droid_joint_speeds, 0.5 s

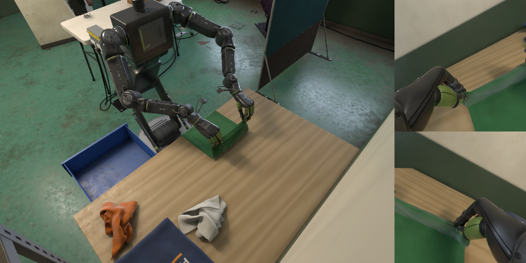R joints 47 17 -49 65 13 -35 50, 704 -94 897, 39 25 -89, 92 0 40, 0, tips 10 41 124, 22 50 125, 4 57 125, -12 47 122, -27 49 109. L joints 71 26 -97 67 9 -29 98, 702 104 897, 39 -24 -89, -91 -1 -41, 0, tips 16 -38 126, 20 -54 127, 4 -52 126, -13 -46 122, -27 -49 109. Torso joints 474. Base. Camera 1215 -667 1849, -50 42 -76, 68 73 -5

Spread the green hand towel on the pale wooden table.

[-0.22, 0.09, 0.04, 0.29, -0.30, -0.01, 0.21, 1.00, 0.000, 0.000, 0.000, 0.000, 0.000, 0.000, 0.000, 0.000, 0.000, 0.000, 0.000, 0.000, 0.000, 0.000, 0.000, -0.18, 0.13, 0.13, 0.29, -0.36, -0.17, 0.15, 1.00, 0.000, 0.000, 0.000, 0.000, 0.000, 0.000, 0.000, 0.000, 0.000, 0.000, 0.000, 0.000, 0.000, 0.000, 0.000, 0.003, 0.000, 0.000, 0.000]
